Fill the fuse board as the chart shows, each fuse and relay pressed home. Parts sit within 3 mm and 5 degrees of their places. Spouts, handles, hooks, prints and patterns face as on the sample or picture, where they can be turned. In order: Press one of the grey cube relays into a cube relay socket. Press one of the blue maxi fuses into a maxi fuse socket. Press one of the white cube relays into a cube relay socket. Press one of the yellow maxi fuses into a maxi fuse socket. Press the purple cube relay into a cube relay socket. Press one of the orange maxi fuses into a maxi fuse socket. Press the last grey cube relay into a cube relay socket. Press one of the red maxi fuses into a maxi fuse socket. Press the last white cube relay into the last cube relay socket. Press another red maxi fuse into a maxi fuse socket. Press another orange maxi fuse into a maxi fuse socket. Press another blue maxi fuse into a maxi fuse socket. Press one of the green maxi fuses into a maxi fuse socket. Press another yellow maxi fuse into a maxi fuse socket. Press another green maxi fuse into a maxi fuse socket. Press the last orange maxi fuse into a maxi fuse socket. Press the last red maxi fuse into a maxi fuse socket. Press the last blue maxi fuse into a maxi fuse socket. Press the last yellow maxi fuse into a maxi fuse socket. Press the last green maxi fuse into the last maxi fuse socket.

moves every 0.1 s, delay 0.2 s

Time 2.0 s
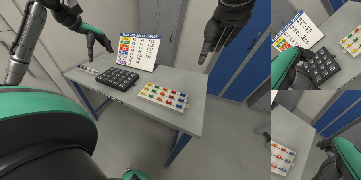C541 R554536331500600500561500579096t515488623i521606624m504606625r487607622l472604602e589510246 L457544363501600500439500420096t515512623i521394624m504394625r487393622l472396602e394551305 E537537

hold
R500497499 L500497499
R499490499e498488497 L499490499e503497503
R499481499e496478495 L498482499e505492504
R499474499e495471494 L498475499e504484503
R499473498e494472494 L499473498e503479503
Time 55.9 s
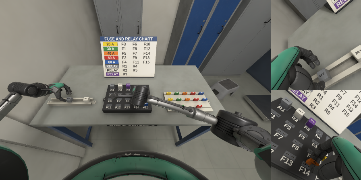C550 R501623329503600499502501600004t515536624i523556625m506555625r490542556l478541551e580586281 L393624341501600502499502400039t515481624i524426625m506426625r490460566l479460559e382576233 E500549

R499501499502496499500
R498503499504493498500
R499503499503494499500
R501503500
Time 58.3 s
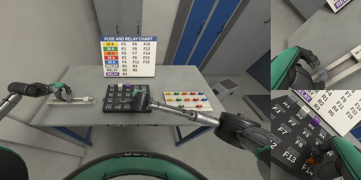C550 R501628329504600503495498600003t516537624i524555625m509554624r490543556l478542551e583586279 L394624341501600502499502400039t515481624i524426625m506426625r490460566l479460559e382576232 E500549

Rt501515495i499493498m497493497 L500505499500501501500
Rt500500499i500499500m500499500 L500511499499501501500
Rt500499500i500501500m500501500 L500514499
R499497500t500499500i499501500m501501500 L499512500t500497500i500503500m500503500
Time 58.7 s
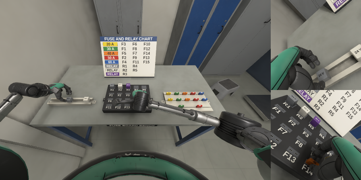C550 R501628329504600503495498600004t515536624i524556625m509555625r490543556l478542551e583586280 L394625341500600501499501400039t515481624i524426625m506426625r490460566l479460559e382576232 E500549

R500491500t500499499i500502499m501502499 L500510499t500495500i500505500m500505500
R505484499t500499499i500503499m501503499 L500507499t500495500i500505500m500505500
R517482499t500495500i500506500m500507500r500500503l501498502 L500504499t500495500i500505500m500505500
R530485499t500496501r500499504l500499503 L500502500t500496500i500505500m500505500
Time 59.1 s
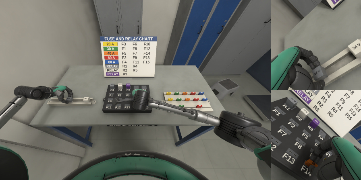C550 R501625329504600503494497600008t515533623i524557625m510557625r490543556l478542551e583586280 L394630341500600501498501400032t515477624i524430625m506430625r490460566l479460559e383578233 E500549

R542491499m498504501r500498507l501498505 Lt500496500i500505500m500505500
R549497499499501500500l500499504e543481479 Lt500499500i500501500m500501500
R552500500m497501500r500500504e544476475 Lt500494499i499502499m500502499r500500499
R553500500500501500500r500500502l500500502e542473472 L500499500t501489497i499504498m500504498r500500497l500500498
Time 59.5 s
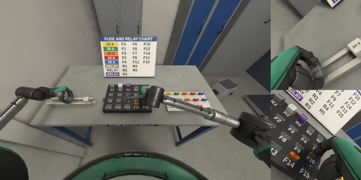C550 R515619329504600503495498600018t515529624i524563625m509563625r490541561l478540555e593582276 L394631341500600501499501400025t515474625i524434626m506434626r490460566l479460559e384578233 E500549

R553500499500501501500r500500502e538469470 L500494500t501487496i499506498m500506497
R552500498499501501500l500500502 L500487500r500500497l501500497
R552500499499501500500r500500502 L501477500t501488497i499507499m500507498r500500497
R553501499500501500500l501500501 L503469500l501500498
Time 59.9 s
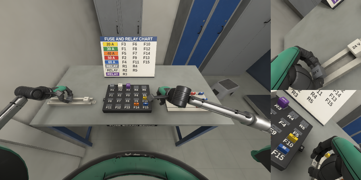C550 R538620329503600502496498600019t515529624i524563625m506564625r490541565l478540558e611570264 L394630341500600501498501400023t515473624i524434625m506434625r490460563l479460557e383578233 E500549

R553501500500501500500 L510463503r500500497l500500498
R552501499 L520463505
R552501499500502501500 L533476509t501487497r500500497l500500498
R553502499 L545493511500500499500
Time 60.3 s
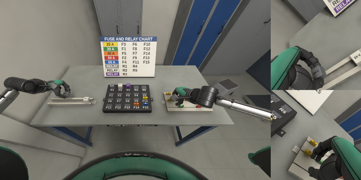C550 R561620328503600502497498600019t515529624i524563625m506564625r490541566l479540559e623554251 L396616342500600501499501400023t515473624i523434626m506435625r491460560l479460555e381575234 E500549

R552504500 L550500512r499499498l500499498
R551506500499501500500 L551501512500499499500
R544509500 L551501512
R536512499500501500500 L551501512r500499499l500499499
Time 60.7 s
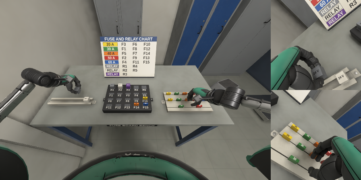C550 R583621328502600501499499600019t515529624i524563625m506564625r490541566l479540559e627537241 L416612346501600501499501400023t515473624i523434626m506435625r490460558l479460553e383577242 E500549

R525511499500501500500 L551501512
R516507500500501500500 L551501512
R508504500 L551501512500500499500r500499499
L551501512
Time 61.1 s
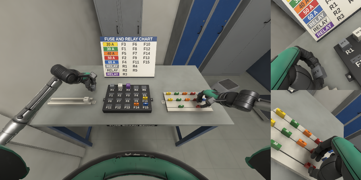C550 R597626327502600501500499600019t515529624i524563625m506564625r490541566l479540559e627532238 L438612351501600501499501400023t515473624i523434626m506435625r490459557l478459552e392585254 E500549

L550501512
L551501512
L551501512501500499500
L551501512
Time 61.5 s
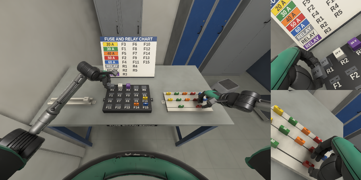C550 R598626327502600501501499600019t515529624i524563625m506564625r490541566l479540559e627532238 L460612356502600501499501400023t515473624i523434626m506435625r490458556l478458551e406591266 E500549

L551500512
L551500512
L551501512500500499500e536494522
L548502512e529488523
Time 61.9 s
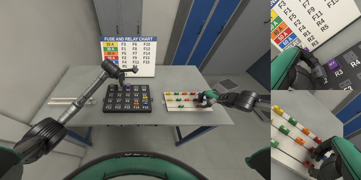C550 R598626327502600501501499600019t515529624i524563625m506564625r490541566l479540559e627532238 L483612361503600501499501400023t515473624i523434626m506435625r490458556l478458551e422593276 E500549

L536509509501499499500e520490516
L523517506
L510517502
L502512500
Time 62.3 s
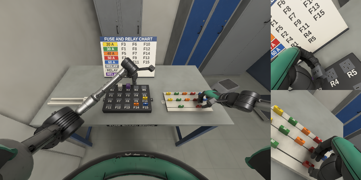C550 R598626327502600501501499600019t515529624i524563625m506564625r490541566l479540559e627532238 L501615366504600501500502400023t515473624i523434626m506435625r490458556l478458551e435589285 E500549

L500506499
hold
L500500500
hold
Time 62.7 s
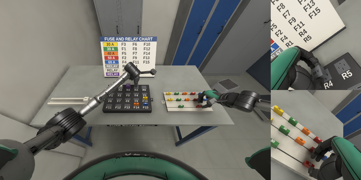C550 R598626327502600501501499600019t515529624i524563625m506564625r490541566l479540559e627532238 L503619366504600502500502400023t515473624i523434626m506435625r490458556l478458551e437590285 E500549

hold
L500501498501501500500
L500503497501502500500
L500503498501502500500
L500503500
L499504501
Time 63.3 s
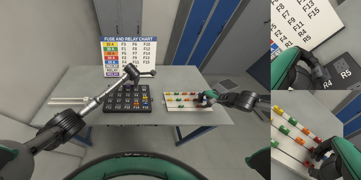C550 R598626327502600501501499600019t515529624i524563625m506564625r490541566l479540559e627532238 L503620365504600503498503400023t515473624i523434626m506435625r490458556l478458551e436590284 E500549

L498504501
L498505501
L500507500
L500506499
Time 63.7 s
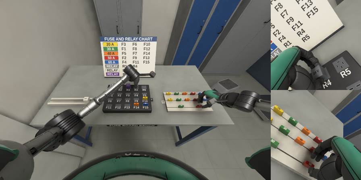C550 R598626327502600501501499600019t515529624i524563625m506564625r490541566l479540559e627532238 L503622366504600503497503400023t515473624i523434626m506435625r490458556l478458551e436591283 E500549

hold
R500500501
hold
L500505499t502483496i500508498m499508497
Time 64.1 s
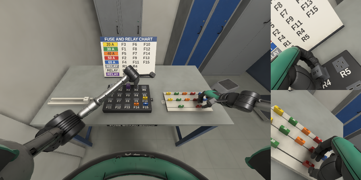C550 R598626328502600501501499600019t515529624i524563625m506564625r490541566l479540559e627532238 L503623366505600504497504400023t515473624i523435626m506435625r490458556l478458551e436591284 E500549

L499509499t503471490i499514495m499514494r500500501
L499514499t505461483i498520493m499519491
L498517499t505461482r500499500
L498520499t505460482
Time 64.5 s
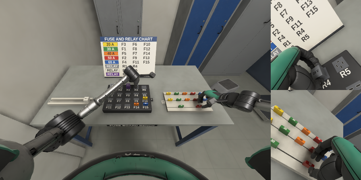C550 R598626328502600501501499600019t515529624i524563625m506564625r490541566l479540559e627532238 L503623366505600504497504400022t515473624i524435625m506435625r490458556l478458551e436591283 E500549

L497521499i496520493
hold
L498511499
L499505500
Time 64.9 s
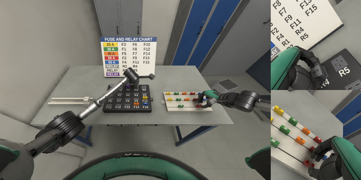C550 R598626328502600501501499600019t515529624i524563625m506564625r490541566l479540559e627532239 L503625367505600505497505400021t515472624i525435625m507435624r490457556l478458551e436592283 E500549

L500501500
L500498500
L500498500
hold
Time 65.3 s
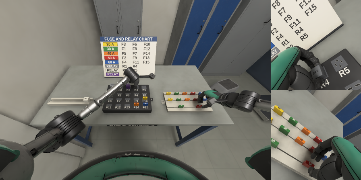C550 R598626327502600501501499600019t515529624i524563625m506564625r490541566l479540559e627532238 L503625366505600503497504400021t515472624i525435625m506435625r490457556l478458551e436591283 E500549

hold
hold
R500504500500501501500 L500499500t503469488i497515495m499515494
R501509500 Lt501489497i499505498m500505498
R501511500 Lt500501500i500499500m500499500
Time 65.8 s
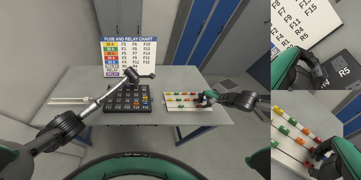C550 R598626328502600501501499600019t515529624i524563625m506564625r490541566l479540559e627532238 L503625366504600503497503400021t515472624i525435626m506435625r490457556l478458551e436591283 E500549

R500510500t500502500i500499500m500498500 L500498500t500501500m500499500
R500508500499500500500t500505500i500497500m500496500 L498491500t500501500i500498500m500498500
R500505500m500496500 L495484498t500501500i500498500m500498500
R500503500t500504500i500497500m500496500 L485482495t500505500i500495500m500495500r500501501l500501501
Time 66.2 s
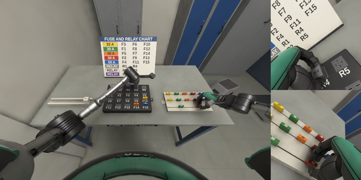C550 R599631327501600501501499600017t515530624i524563625m506563625r490541566l479540559e627535239 L503624366504600503497503400026t515474624i525433626m507433625r490457556l478458551e436591283 E500549

Rt500504500i500497500m500496500 L472484491t500507500i500493500m500493500r500502504l500501504e475500495
Rt500504500i500497500m500496500 L461490487m500495500l500501503e466501489
Rt500504500i500496500m500495500 L453496485500500501500t500503500i499497500r500503504l501502503
R499494500t500499500i500496500m500501500 L450499485r500501505l501502503
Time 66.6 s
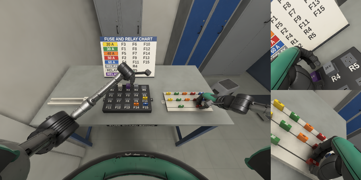C550 R599632328501600500501500600008t515535624i524559625m506558625r490541566l479540559e627536239 L494617363504600504497504400037t515479624i525427626m507427625r490459559l478460554e430591282 E500549

R500487499t500502499i499500500m500499499 L451500485499500501500l501501503
R500477500t500508497i499499499m500497498r500500499l500500499 L451499484t500499500r500499503
R497469500t501514496i499497499m499494498r500500497l500500497 L451499484r500500502l500500502
R482469502t501514496i499495498m499494498 L451500484
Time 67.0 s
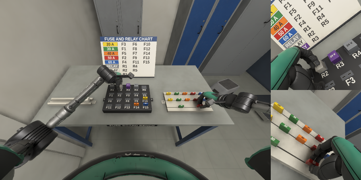C550 R599628327501600500502500600007t515535624i523557625m506557625r490541566l479540559e627534239 L473617357503600503498503400040t515481624i524426626m507426625r490460564l479461557e414591273 E500549

R466475504t501512496i499494498r500500497 L450500485499499501500e462484473
R453486506m500493497r500500497l501501498 L450500485l500500501
R447495507l501501498 L451501485
R445499507r500500497l501501498 L451503485
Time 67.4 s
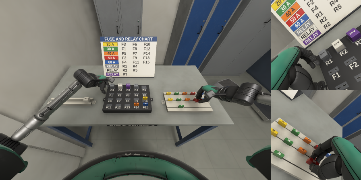C550 R589617329501600500502500600004t515538624i523558625m506557625r490541563l479540556e627531238 L452617350502600503498503400039t515480624i524426626m507426625r491460565l479461559e397587261 E500549

R446499507r500500497l500500498 L452504486
R446500507500499499500e487543532 L459508487500500501500
R445500507r500501497l500500498 L468512490
R445500508 L477511493
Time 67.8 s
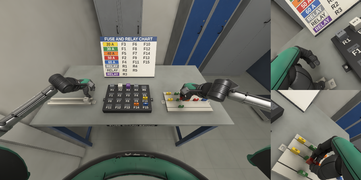C550 R565616332501600500502500600004t515538624i523558625m506557625r490541559l479541554e625547247 L431619344502600502499502400039t515480624i524426626m507426625r490460566l479461560e383576248 E500549

R445500507 L485508496
R445499507r499501499l500501499 L492504498
R445500506
R445500507 L500500500499500501500
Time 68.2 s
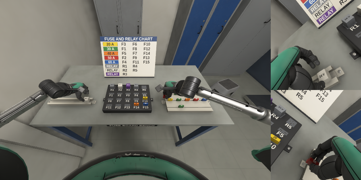C550 R541616335502600500501500600004t515538624i523558625m506557625r490541557l479541552e615566263 L422624341502600502499502400039t515480624i524426626m507426625r490460566l479461560e378569242 E500549

R445500507500499500500e456520532
R446499507e455514531 L500500500500500500500
R448501506e455511526
R458508505501500499500
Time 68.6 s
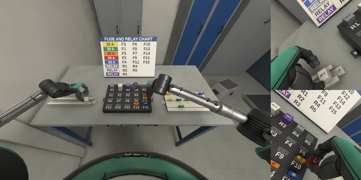C550 R518616338502600500500500600004t515538624i523558625m506557625r490542557l478542551e596578277 L422624341501600501499501400039t515480624i524426626m507426625r490460566l479461560e378569242 E500549

R471513503
R485515501500499500500
R495512500
hold
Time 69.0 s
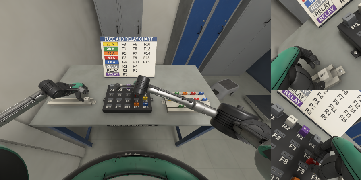C550 R502620340503600500500500600004t515538624i523558625m506557625r490542557l478542551e580582285 L422624341501600502499502400039t515480624i524426626m507426625r490460566l479461560e378569242 E500549

R501502500
hold
Rt500511497r500501499
hold
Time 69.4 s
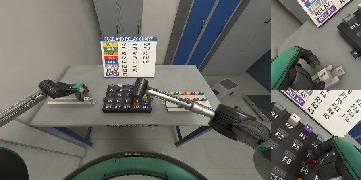C550 R501623341503600500500500600004t515538624i523558625m506557625r490542557l478542551e579583285 L421624341501600502499502400039t515480624i524426626m507426625r490460566l479461560e378569242 E500549

R500501498503497502500
R501502497505495504500
R501503498504496503500
R501503500
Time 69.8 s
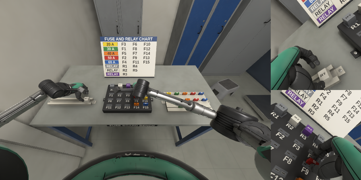C550 R501623340501600503497497600005t515537624i523557625m506556625r490543556l478542551e580583284 L422624341501600502499502400039t515480624i524426626m507426625r490460566l479461560e378569242 E500549

R501504501
R501505502 L500500500
R500506501
R500507500
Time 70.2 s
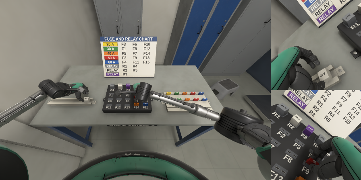C550 R501625340499600505494495600004t515537624i523557625m506556625r490543556l478542551e583584282 L422624341501600502499502400039t515480624i524426626m507426625r490460566l479461560e378569242 E500549

R500506499
hold
R500503500
hold
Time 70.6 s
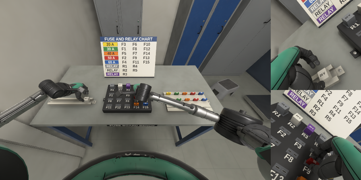C550 R501626341499600505494495600004t515537624i523557625m506556625r490543556l478542551e583584282 L422624341501600502499502400039t515480624i524426626m507426625r490460566l479461560e378569242 E500549

Rt500514494i499493497m499492496
R500507500t502524490i498488495m499488494r500500501
R501510500t503529486i498486494m499486492
R501512499r500501500
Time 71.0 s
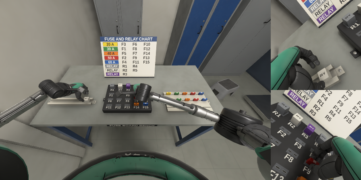C550 R501627341499600505494495600004t515538624i523557625m506556625r490543556l478542551e583584282 L422624341501600502499502400039t515480624i524426626m507426625r490460566l479461560e378569242 E500549

R501514499m499486493r500500499
R501514500i497486494
Rt504529486i497487495r500500499
R500507500
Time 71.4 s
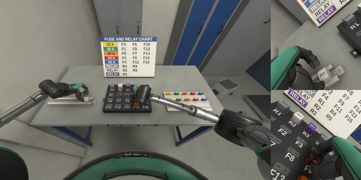C550 R501628341499600506494494600003t515538624i524556625m506556624r490543556l478542551e583585282 L422624341501600502499502400039t515480624i524426626m507426625r490460566l479461560e378569242 E500549

R500502500
R500500501
R500498501
hold
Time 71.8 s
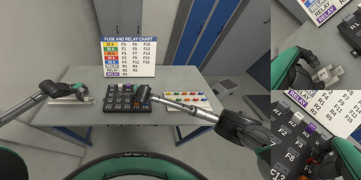C550 R501628340499600505494495600003t515538624i523557625m506556625r490543556l478542551e583585281 L422624341501600502499502400039t515480624i524426626m507426625r490460566l479461560e378569242 E500549

hold
Rt502523491i498490496m500489495 L501505499
Rt501508498i499496499m500496499 L502511499
Rt500499500i500501500m500501500 L502514499
